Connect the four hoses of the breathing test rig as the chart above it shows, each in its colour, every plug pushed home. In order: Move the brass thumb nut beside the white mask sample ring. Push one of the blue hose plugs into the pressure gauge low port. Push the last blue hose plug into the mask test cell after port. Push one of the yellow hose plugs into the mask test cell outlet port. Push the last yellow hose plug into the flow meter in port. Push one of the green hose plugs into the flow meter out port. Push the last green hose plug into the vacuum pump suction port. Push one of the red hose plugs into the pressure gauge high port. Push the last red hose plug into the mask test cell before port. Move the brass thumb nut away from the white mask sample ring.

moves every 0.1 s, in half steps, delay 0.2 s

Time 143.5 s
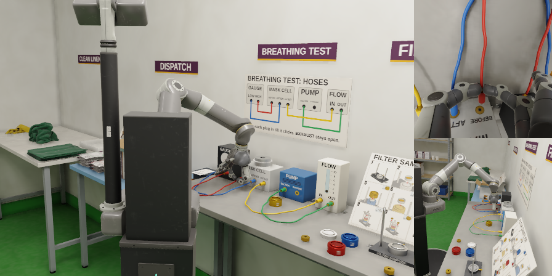C511 R538643713492597523431478569001t500485658i530607670m500510661r470607670e463533659

hold
R502500500
R506500504
R512502508500500502500
R516504510498502502500
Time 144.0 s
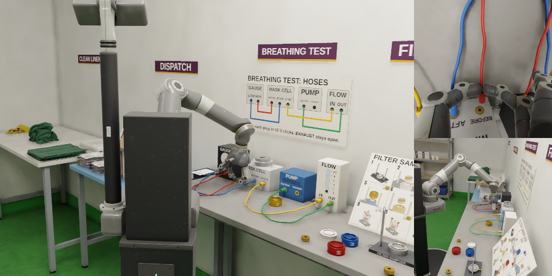C511 R538643713492597523431478569002t500485658i530607670m500510661r470606670e463533659

R518504512498502502500
R514502512
R512500510
R508498508502498498500
R506496508504496496500
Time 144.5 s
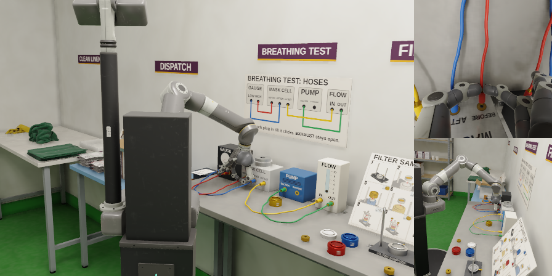C511 R542643716491597522432478570002t500485658i530607670m500510661r470606670e467535661

R508494510504494494500
R510494512504494494500t500504498i500498501m500494497r500499501
R514494516504496496500r500497502
R518494518i500498501
R520492520t500505497r500499501
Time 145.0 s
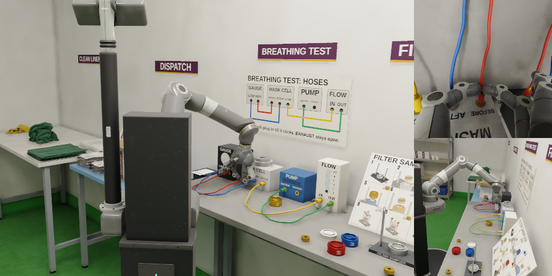C511 R543643718493597524429479567002t500484659i530607670m500509661r470606670e467536661

R520496518i500500499r500501499
Ri500502499r500502499
R520494520r500502498
R518496516i500502499m500494497r500502499
Rt500506496i500498501m500493497r500499500
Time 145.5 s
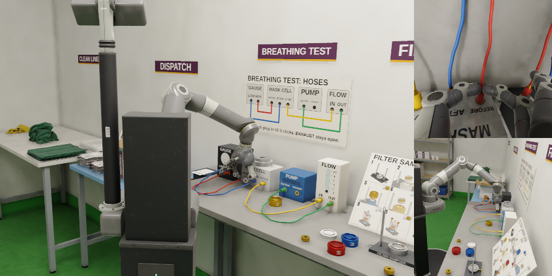C511 R544643719493597524428479567002t500484660i530605671m500509660r470605671e468537662

R514496512t500507496i500496502m500492496r500497502
R510498508i500494503r500494503
R504498502i500493504r500493504
R500498498i500493504r500493504e494500500
R496500496
